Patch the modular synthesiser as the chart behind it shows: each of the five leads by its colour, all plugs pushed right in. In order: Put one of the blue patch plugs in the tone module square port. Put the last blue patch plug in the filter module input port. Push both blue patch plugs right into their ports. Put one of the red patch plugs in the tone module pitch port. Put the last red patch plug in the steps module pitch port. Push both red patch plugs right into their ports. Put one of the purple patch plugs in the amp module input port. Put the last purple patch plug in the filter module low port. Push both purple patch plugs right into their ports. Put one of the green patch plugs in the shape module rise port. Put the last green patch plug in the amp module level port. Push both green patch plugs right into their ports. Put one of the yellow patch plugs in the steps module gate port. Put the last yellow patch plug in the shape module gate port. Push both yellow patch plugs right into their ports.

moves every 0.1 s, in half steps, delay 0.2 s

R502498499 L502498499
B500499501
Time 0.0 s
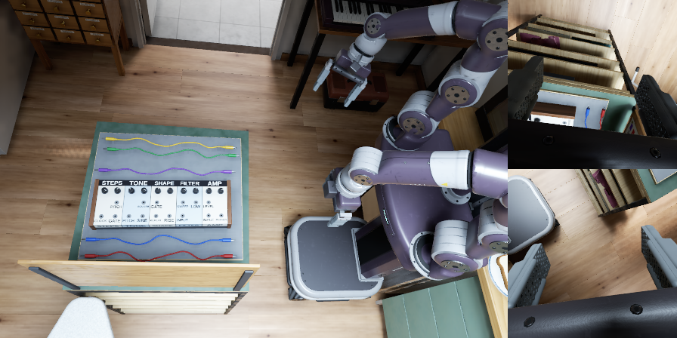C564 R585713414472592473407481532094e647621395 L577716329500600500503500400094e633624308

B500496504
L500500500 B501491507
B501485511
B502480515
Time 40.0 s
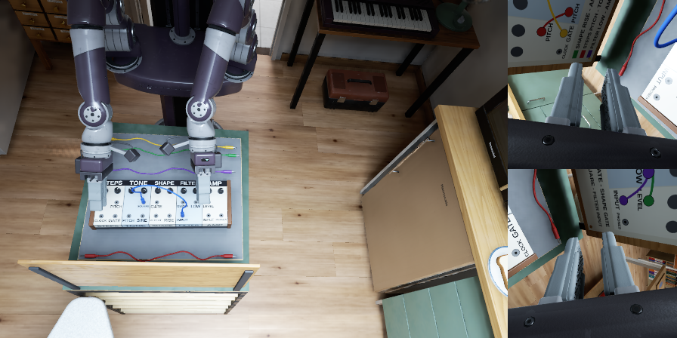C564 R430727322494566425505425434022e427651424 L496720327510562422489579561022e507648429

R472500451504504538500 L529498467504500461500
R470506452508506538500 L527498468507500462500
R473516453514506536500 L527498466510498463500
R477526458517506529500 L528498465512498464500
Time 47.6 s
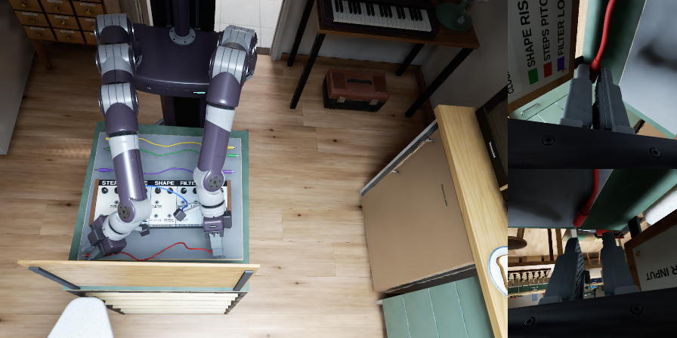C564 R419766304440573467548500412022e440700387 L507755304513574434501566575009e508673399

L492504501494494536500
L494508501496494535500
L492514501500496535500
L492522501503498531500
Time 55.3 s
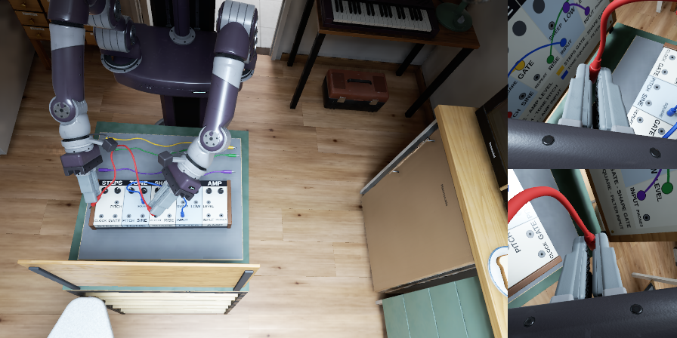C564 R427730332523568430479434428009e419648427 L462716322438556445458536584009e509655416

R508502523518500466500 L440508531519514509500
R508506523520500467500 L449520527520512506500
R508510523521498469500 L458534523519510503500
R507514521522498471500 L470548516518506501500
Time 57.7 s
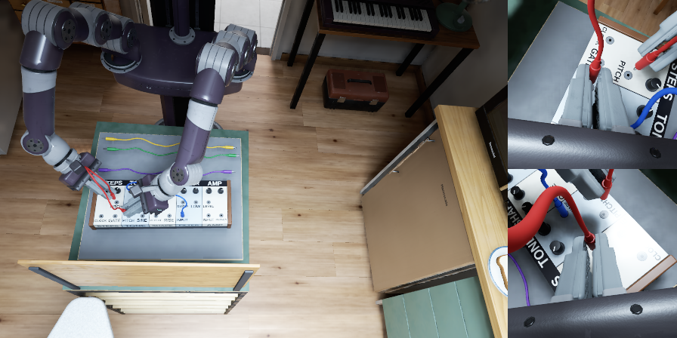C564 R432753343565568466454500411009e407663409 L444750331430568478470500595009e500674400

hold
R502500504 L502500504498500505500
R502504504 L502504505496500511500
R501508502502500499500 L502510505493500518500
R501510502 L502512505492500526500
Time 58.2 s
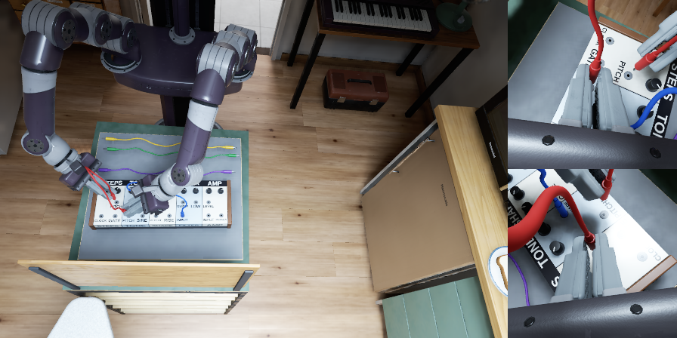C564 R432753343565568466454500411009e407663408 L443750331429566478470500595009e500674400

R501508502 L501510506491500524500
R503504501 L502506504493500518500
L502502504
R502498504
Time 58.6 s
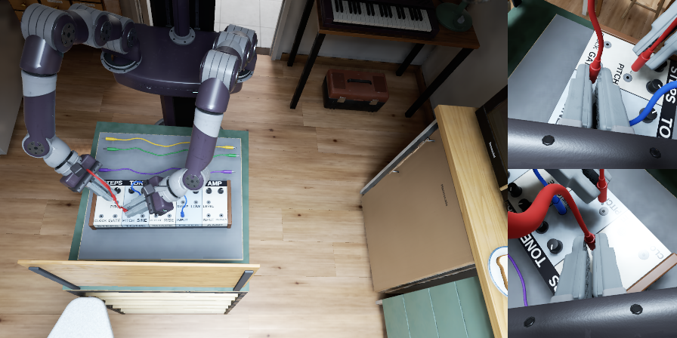C564 R432755343565568467454501411009e407664407 L443753332419553474470500595009e502676398

hold
hold
hold
hold
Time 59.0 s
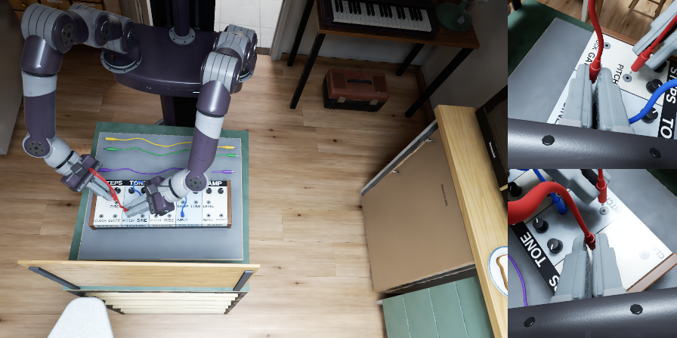C564 R432756343565568467454501411009e407664407 L443753332418551474470500595009e503677397

hold
R501502502499500498500 L501502502
R501506502 L501506502501500502500
R501512502 L501512502
R503514501 L503514501
R503516501 L503518501
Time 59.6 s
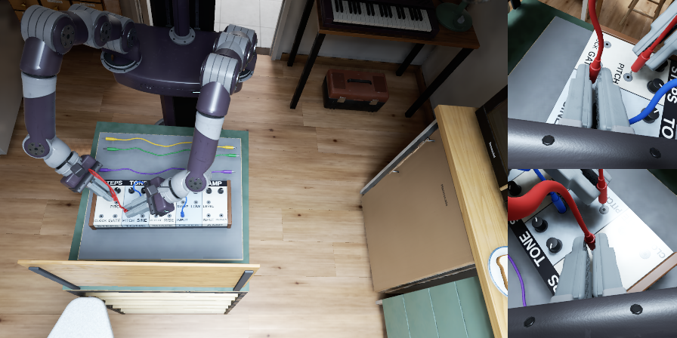C564 R432757343566567467454501411009e406665407 L443754332418551474470500595009e502678397

R501518502500500500500 L501518502
R501516502 L501516502
R501516502 L501514502500500500500
L501510502
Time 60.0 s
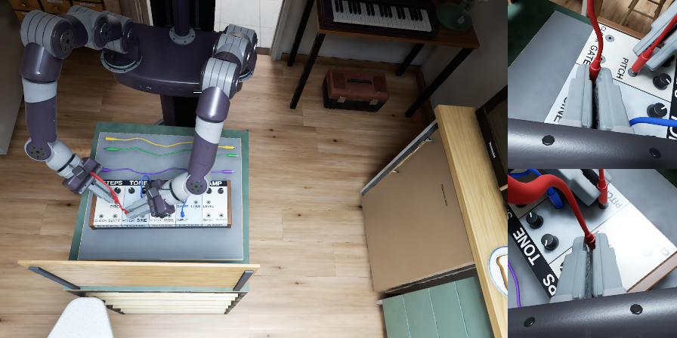C564 R432760343566567467454501411009e406667405 L443757332417550474470500595009e502680395

L501508502
hold
L501508502
hold
R501504502 L501504502
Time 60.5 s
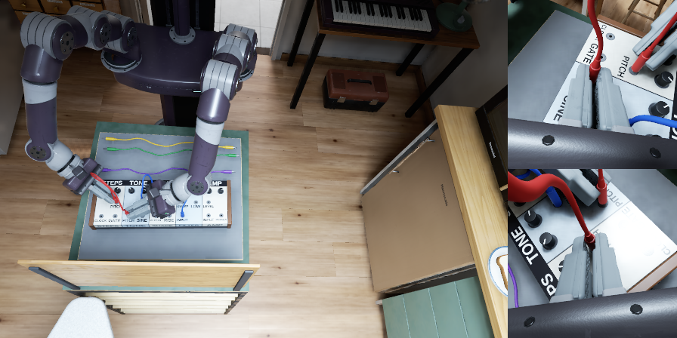C564 R432761343567566466454501411009e405668404 L444758332417549474470500595009e502682395

R501502502503500503510 L502502504501500497510
R501502502503500501506 L502502504501500497506
L501496502
hold
R502494505500500504500 L500494504501500497500
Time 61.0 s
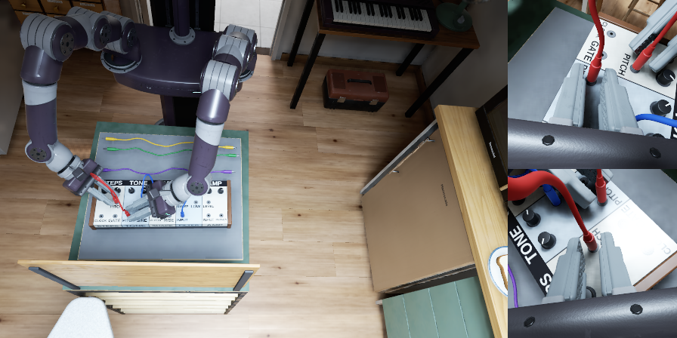C564 R432761343567567467454502411018e405668404 L444759332417550474470500595017e502682395

R503486503507498516500 L499488503504500485500
R507478501513498529500 L498480501508500470500
R507474501516498537500 L500476500512502462500
R505480502516498537500 L501478502512502462500
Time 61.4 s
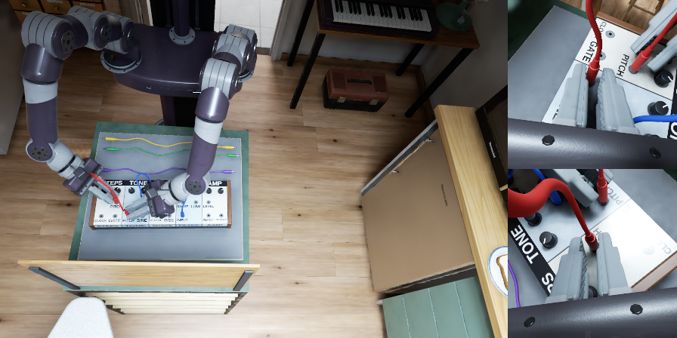C564 R432760343564571469455502411015e407666405 L443758332420554475470499595015e502680396

R502486499509500525500 L500484500510500467500
R500494500503500512500 L500488500506498475500
L501494502504500485500
L502496504502500495500
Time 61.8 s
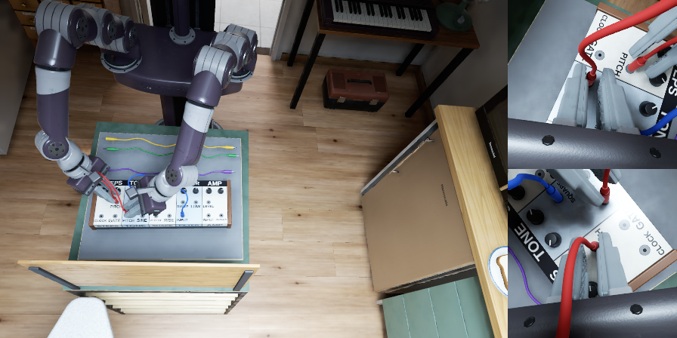C564 R432756343545586477455500411015e414661409 L443754332438576481470500595015e497675400

hold
R503498503500500500485 L501498502500500500485
hold
R501498502
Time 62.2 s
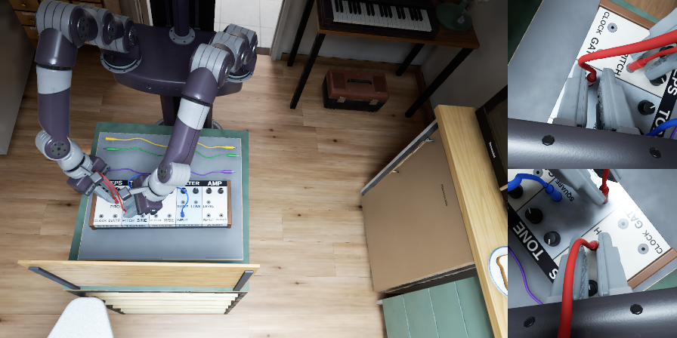C564 R432756343545587478456500410015e414661409 L443753332441579482470500595015e496675400

hold
L501500502
L501510502
L501520502
L503528503
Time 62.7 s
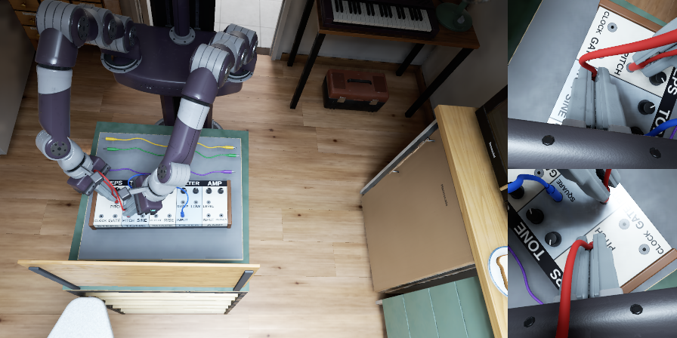C564 R432756343545587478456500410005e414661408 L443753332442579482470500595005e496675400

L503532503
hold
R500500500
R500510500
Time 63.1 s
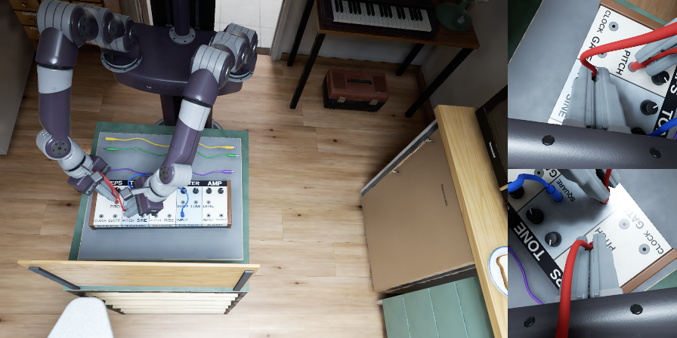C564 R432756343545587477456499410005e414661408 L443755332440578481470500595005e496676399

R500520500
R500528500 L500514504
R501530502 L499508503503500497500
R501524502 L499506503
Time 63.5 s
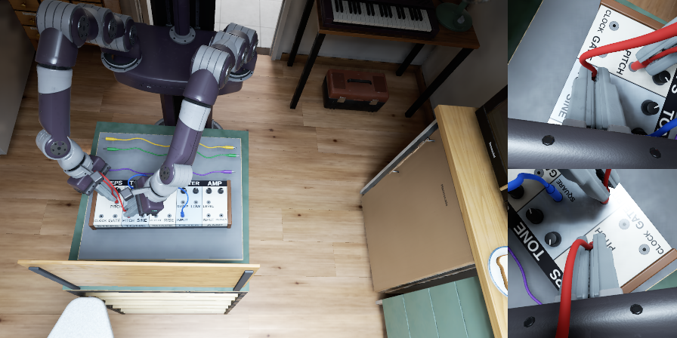C564 R432756343545586477456499410005e414662408 L443755332440578481470501595004e496676399

hold
hold
R502514504 L501502502
R502504504 L501500502
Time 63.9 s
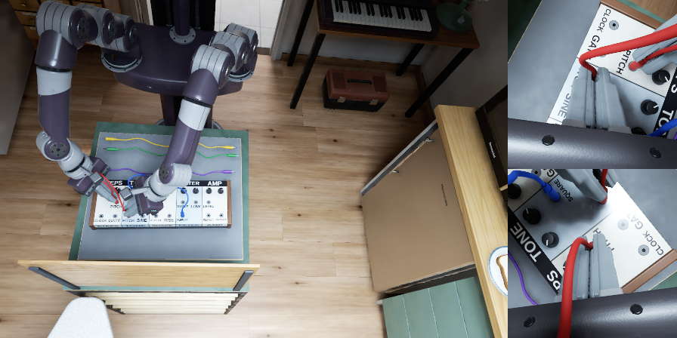C564 R432757343546586476456499410005e414662407 L443755332441578481470501595005e496676399

R502502504
R502500504503500501511 L501500502500500500511
hold
R501498502
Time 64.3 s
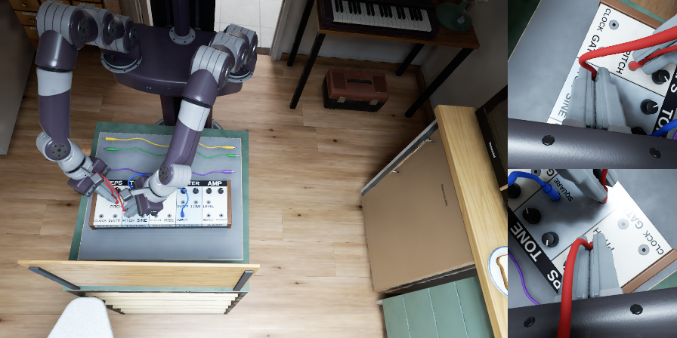C564 R432758343545586478456500410016e414662408 L443755332441579482470500595010e496676400

R501498502 L502498504
R499496503
R497492503 L506492504
R494484507 L513484505
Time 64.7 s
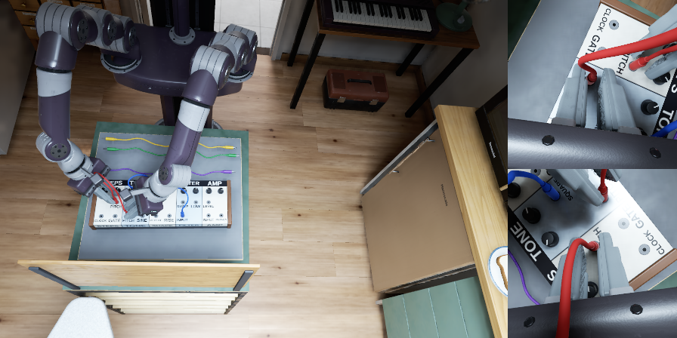C564 R432758343545586478456500410016e414662408 L443755332441579482470500595016e496676400

R487470510 L524470509
R480456513498500501500 L530456513
R476444515495502502500 L533442514498500501500
R479438516490502502500 L532430512494500501500
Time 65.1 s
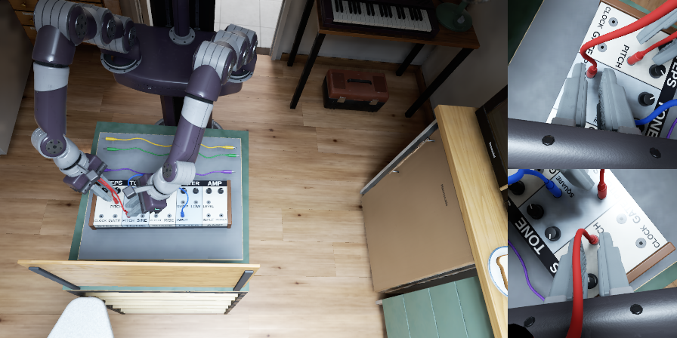C564 R430753344545586478455500410016e414660410 L446751333441579481470500595016e498673401

R485436511482504504500 L526420510490500502500
R491436509476506504500 L519412509486498502500
R495438509469508505500 L515408509479498503500
R498440510467510508506 L516408511476496504506
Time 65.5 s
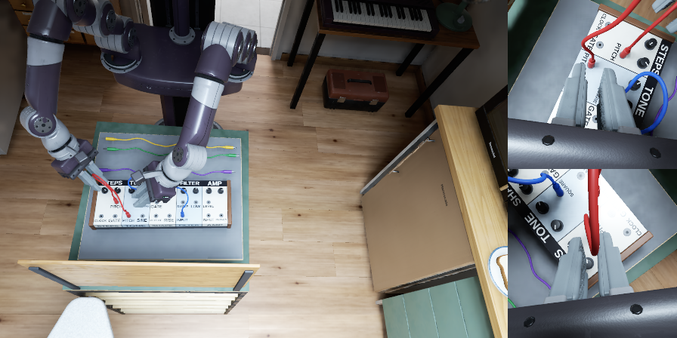C564 R426741346543585468453490412016e413653419 L452736335440577477470505595016e502664408

R497442512466512513500 L524418515474494501500
R496444519469512514500 L533432520471490498500
R490452533472512517500 L541452528469488494500
R485466546477514521500 L546470534471486489500
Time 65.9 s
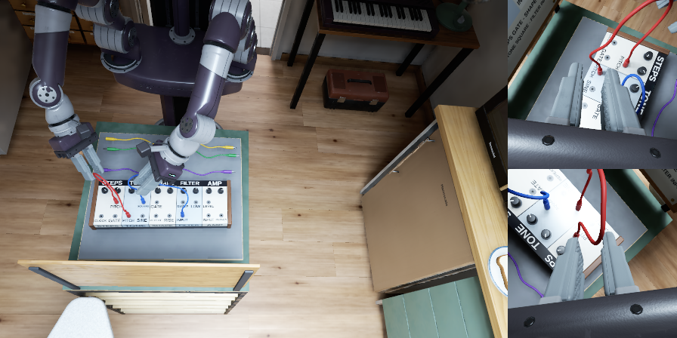C564 R425727348532576444448464422022e417644437 L457717338441569459465524590022e507651424

R482486558483516525500 L551486536473484484500
R481506565491516528500 L553496535475484478500
R480528564500512530500 L554502537477484473500
R483546556509510531500 L553502535478484470500
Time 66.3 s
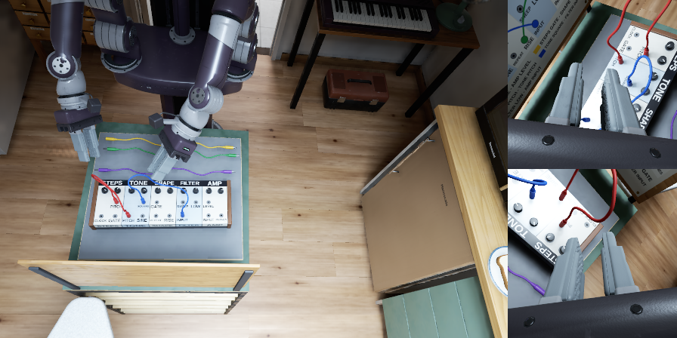C564 R421723358515572432448447433022e420640450 L466712343451564441459543581022e510645435

R486560543516508530500 L551502536482486469500
R490566531521504528500 L550504534486486464500
R492574521527502525500 L550504534490488463500
R496576515529500522500 L547506532493488464500
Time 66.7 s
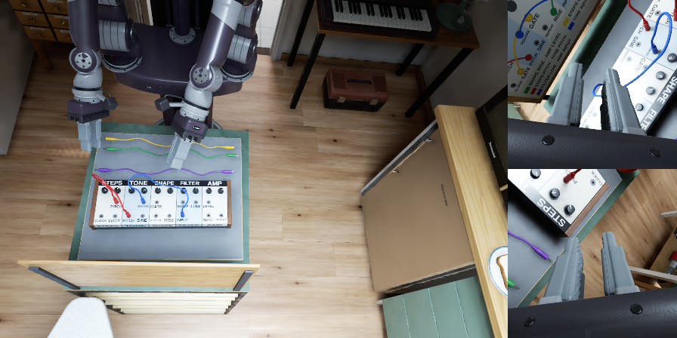C564 R418732369495577437456441432022e422640456 L476712351471562427462563568022e512641448

R499574512528500518500 L546504530497488464500
R498566510523500512500 L545502532501488462500
R500552509518500505500 L547502536504488461500
R499532507512500503500 L546500534507488462500
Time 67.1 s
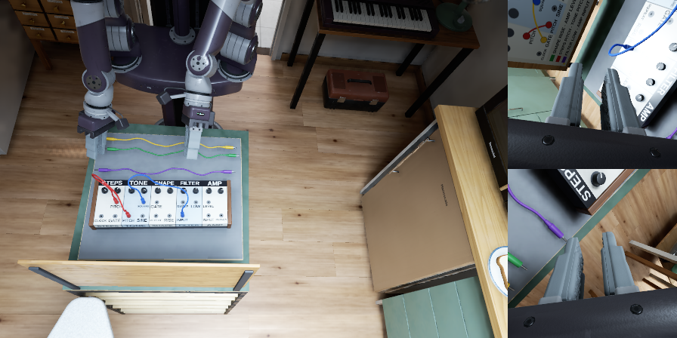C564 R417748371483587453464450421022e424642443 L486713357493562422474574562022e513640455

R500516504 L543500533512488464500
L542500531515488465500
L540502530520488467500
L539506529523488468500
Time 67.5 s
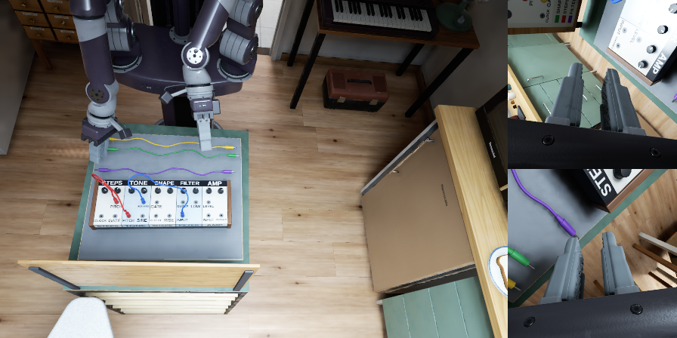C564 R417754372481590460465455417022e425645434 L496713364517566426489575565022e514639458

L534516527526490471500
L530522524527490473500
L529532520531490475500
L526538519531490477500
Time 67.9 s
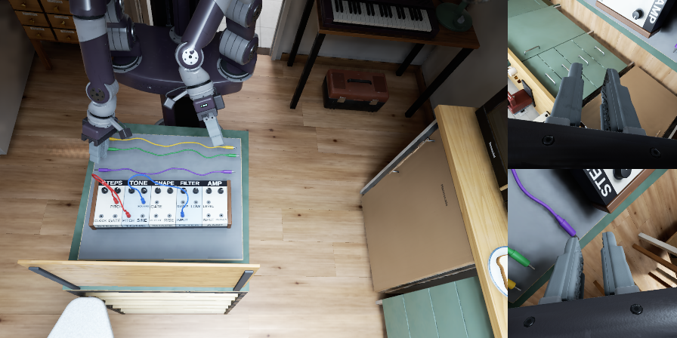C564 R417754372481589460465455418022e425645434 L504716370537571440499565576022e513640456

L522548519532490479500
L519554518532490479500
L517562514535492480500
L516568512535494480500
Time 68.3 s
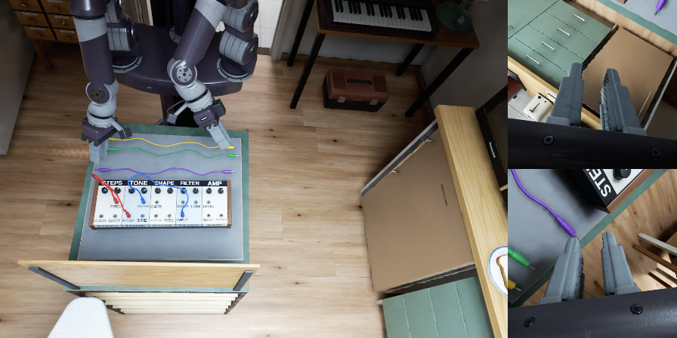C564 R417754372481589459465455418022e425645434 L509725373553575460502546589022e507641447

L515574513534494483500
L512580512532494484500
L509586511532494484500
L509590509528496485500
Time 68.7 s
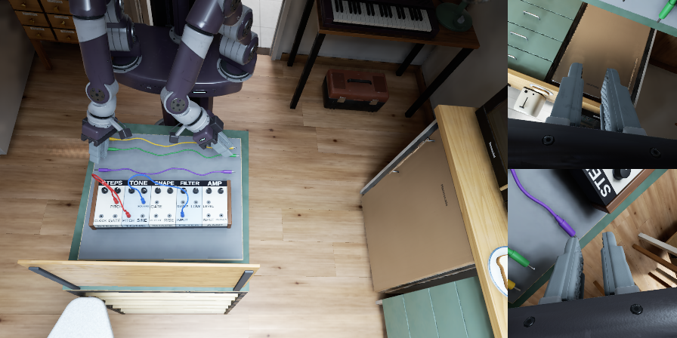C564 R417754372481589459465455418022e425645434 L512740375565574481503522597022e499648432

L505582506522498490500
L505568506516500493500
L502546505509500496500
L502526504
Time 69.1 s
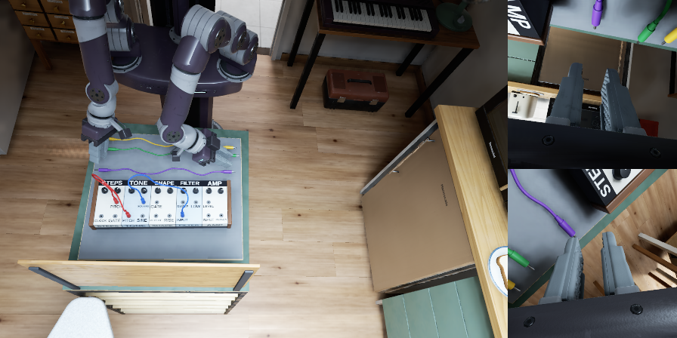C564 R417754372481589460465455418022e425645434 L514758376572569497501503600022e491661415

hold
L501502502
hold
L501498502500500500500
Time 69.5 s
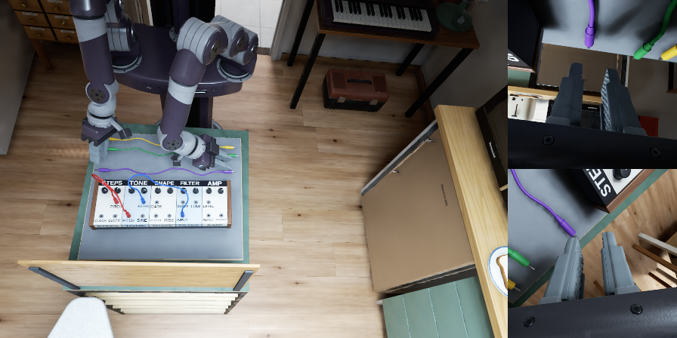C564 R417754372481589459465455418022e425644434 L514763377573568499501500600022e489667411

hold
L500500500
L499506498
L500514496
L500522491
L500530489
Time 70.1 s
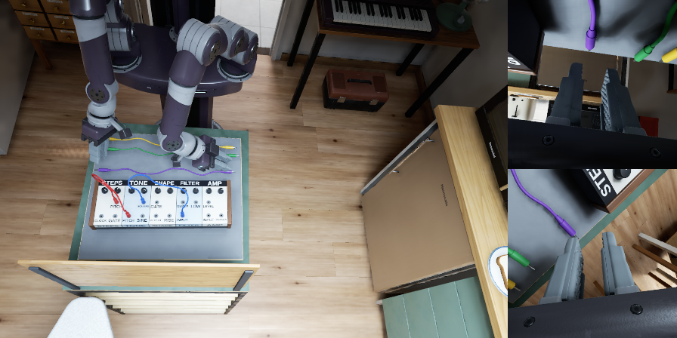C564 R417754372481589459465455418022e425644434 L514764376573568499501500600022e489667410

L500530496
L500526500
L501520502
L501514502
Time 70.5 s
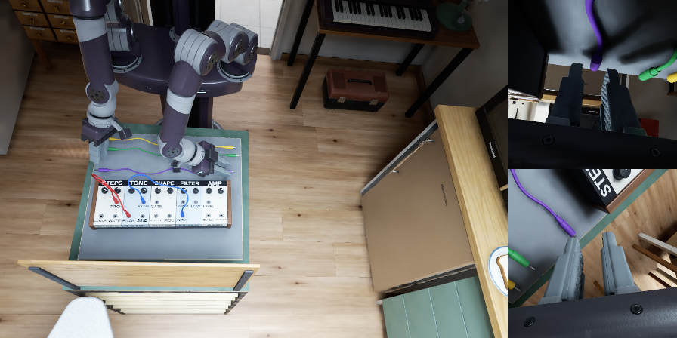C564 R417754372481589460465455417022e425644434 L514771374573568500501500600022e487673406

hold
hold
hold
L503502501
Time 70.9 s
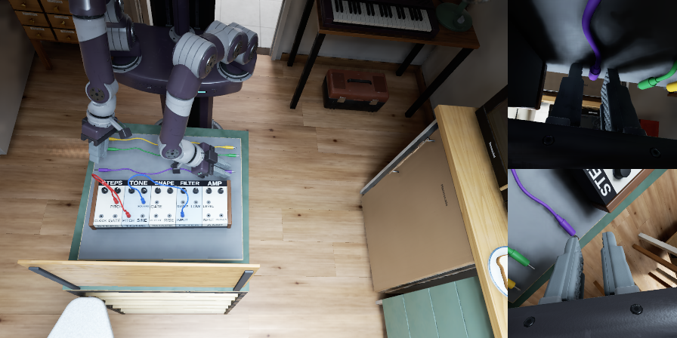C564 R417754372481589459465455418022e425644434 L513772374573568499501500600022e487674406

L503500501
L503498503501500502478
hold
L502498504500500500500
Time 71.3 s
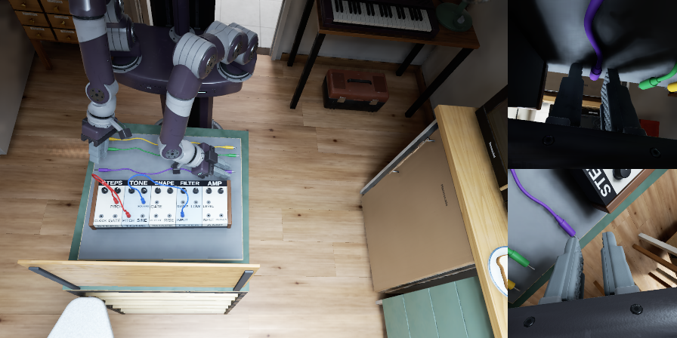C564 R417754372481589460465455417022e425645434 L514772374573568499501500600020e487674406

hold
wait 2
L501496502
R501498502502498504500 L500492500501500502500
R502498504504496509500 L498488501501500506500
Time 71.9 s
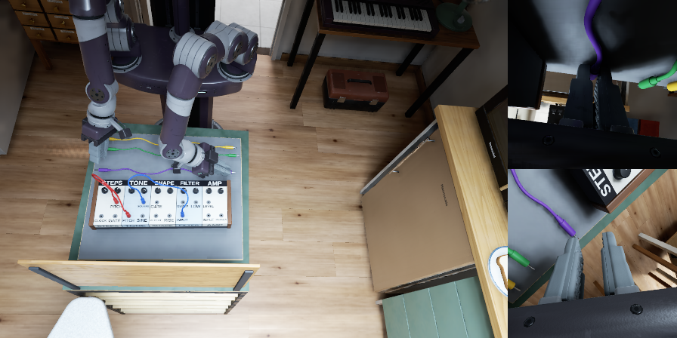C564 R417754372481589460465455418022e425644434 L514772374573568499501500600008e487674406

R502500504504494514500 L496482502499500513500
R502504504506492519500 L495478502499500522500
R500506504511488526500 L493478503500500530500
R500506504516486530500 L490480502498500534500
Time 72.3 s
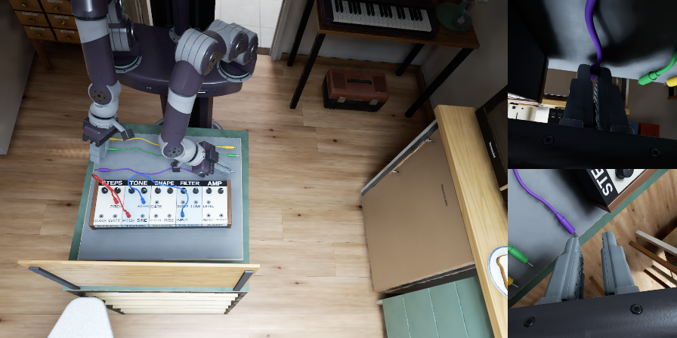C564 R417754372476589461471455415022e427645433 L513770374569573499501500600008e490668409

R502506504516488530500 L489484500492498532500
R502506504516488530500 L489488500484498529500
R500508504518488531500 L487492501478500525500
R500508504522490530500 L487494501476498524500
